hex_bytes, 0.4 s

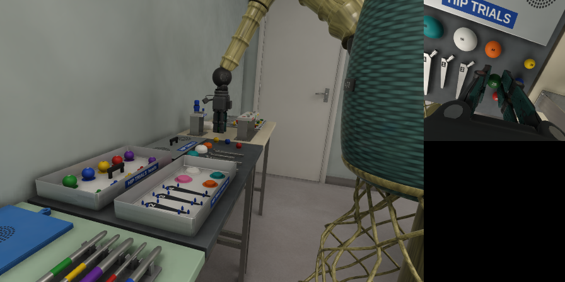R 45 226 1111, 0 100 0, 33 0 95, 25. Base. Camera 320, 1 25 97, 100 -4 0

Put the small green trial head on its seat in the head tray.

9153837AE800800800CBA7FF8007FD
